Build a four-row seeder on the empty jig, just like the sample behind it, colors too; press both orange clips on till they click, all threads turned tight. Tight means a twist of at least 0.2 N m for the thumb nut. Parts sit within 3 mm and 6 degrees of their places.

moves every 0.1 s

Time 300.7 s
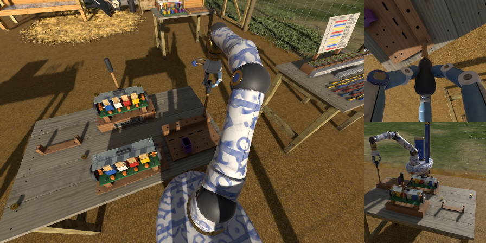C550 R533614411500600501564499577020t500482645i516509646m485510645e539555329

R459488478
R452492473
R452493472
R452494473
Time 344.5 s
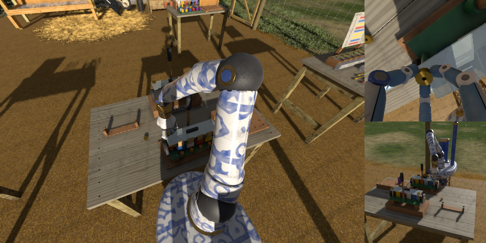C550 R477656361499600500570500428021t500480647i514508647m483509646e526544319

R500500499500545500500
R500500500500558500500
R500500499500561500500m511491494
R500500500500561500500
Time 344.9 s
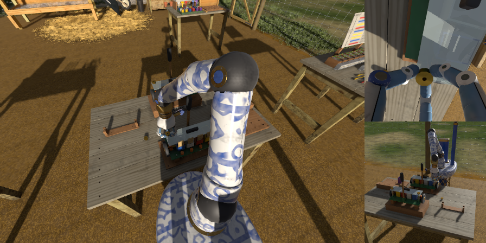C550 R477656361499600501495501400020t500481647i515507647m484510646e522542316

R500500500500562500500
R500500500499562499500
R502500499499561499500i483494492m507492495
R501500500500561500500i484494492m510492495
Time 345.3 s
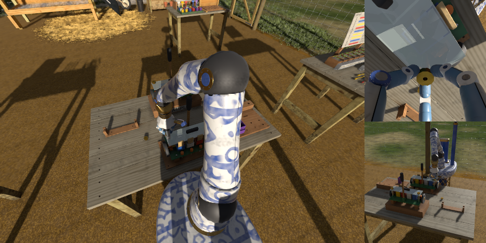C550 R477656361500600500419500441021t500482647i515509647m483509646e516540313

R500500500500561500500
R500500500499561500500
R500500500499561500500
R500500500500561500500t500509496i486492493m512493494
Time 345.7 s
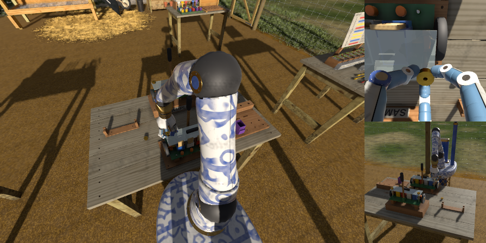C550 R477656361499600500403499525021t500482647i515510647m483509646e511539311

R500500500500561500500
R500500500500561500500
R501500500499561499500
R501500500499560500500
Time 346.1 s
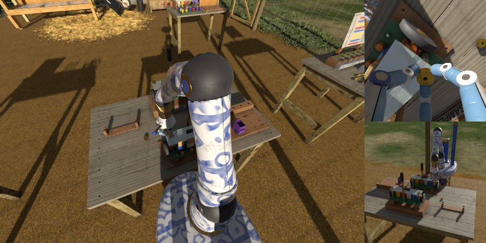C550 R477656361500600500458500591021t500482646i517507647m484510646e507538308

R501500500500561500500
R501500500500561499500i482498492
R501500500499559499500i481500492
R501500500500538500500
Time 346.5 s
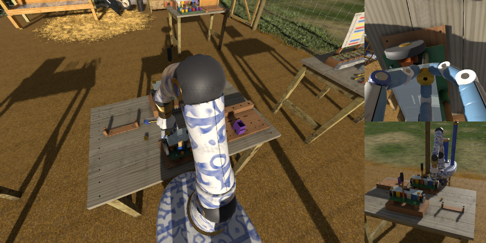C550 R477656361499600500540500592020t500482646i517505647m485511646e503538306

R501500500500516500500i481501492m510490494
hold
hold
R502500499
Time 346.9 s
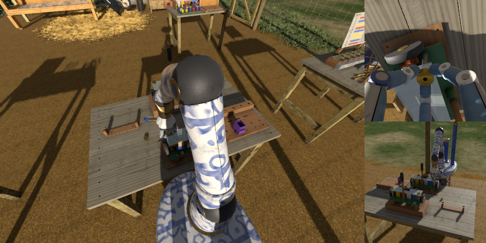C550 R476656361499600500546500589020t500482646i516506646m483510646e503538306

R503500499500501500500t501514494i475497487m518487490
R503500499500509500500t501518491i469493482m523484485
R503500499500517500500t501519490i469494481
R502500499500522499500t501518490m523484484
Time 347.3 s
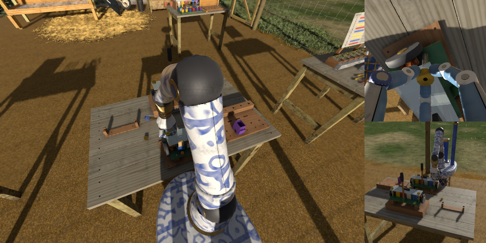C550 R477656361499600501560500580019t500483646i515506646m484510646e502538306

R503500499499524499500t501518490
R503500499499524500500i469495481
R503500499500524500500
R502499499500524500500
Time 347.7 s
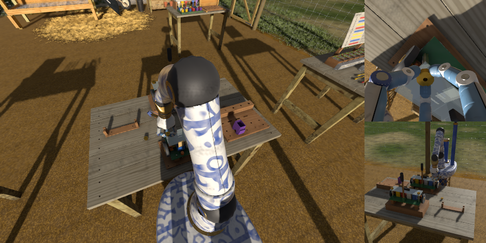C550 R477656361499600501584500554019t500483646i515507646m484510646e501538305

R502499499500524500500
R502500499499524500500t501517491i469496481m523484485
R502500498499523499500
R502499498500523499500
